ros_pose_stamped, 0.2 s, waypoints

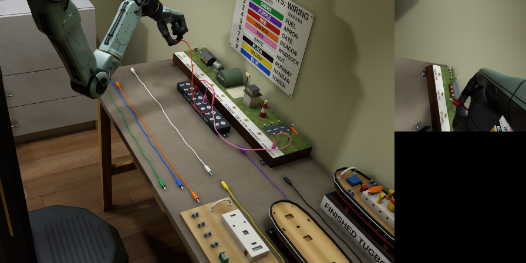R 590 241 162, 34 -38 -86, 81 59 6, 0, tips 22 44 127, 25 67 130, 8 54 76, -14 51 67. Base. Camera -91 -1141 916, 41 69 -60, 89 -44 10
pose: {position: {x: 0.5905, y: 0.2410, z: 0.1623}, orientation: {x: 0.445, y: 0.855, z: -0.094, w: 0.248}}
gripper: {position: 0.0000}
thumb: {thumb_x: 0.0218, thumb_y: 0.0437, thumb_z: 0.1273}
index: {index_x: 0.0246, index_y: 0.0667, index_z: 0.1302}
middle: {middle_x: 0.0078, middle_y: 0.0543, middle_z: 0.0757}
ring: {ring_x: -0.0136, ring_y: 0.0513, ring_z: 0.0671}
base: {forward: 0.0000, left: 0.0000, turn_left: 0.000}

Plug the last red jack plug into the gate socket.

pose: {position: {x: 0.6261, y: 0.2729, z: 0.1663}, orientation: {x: 0.346, y: 0.868, z: -0.091, w: 0.344}}
gripper: {position: 0.0004}
thumb: {thumb_x: 0.0245, thumb_y: 0.0588, thumb_z: 0.1192}
index: {index_x: 0.0283, index_y: 0.0508, index_z: 0.1204}
middle: {middle_x: 0.0078, middle_y: 0.0535, middle_z: 0.0763}
ring: {ring_x: -0.0135, ring_y: 0.0505, ring_z: 0.0675}
